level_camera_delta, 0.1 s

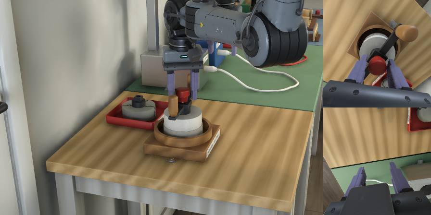R 160 461 1461, 0 100 0, -94 0 33, 56. L 40 508 1246, 0 100 0, -100 0 -10, 46. Base. Camera 647, -1 40 92, 100 3 0

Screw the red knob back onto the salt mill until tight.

R500500500500500500500 L499500500500445500500
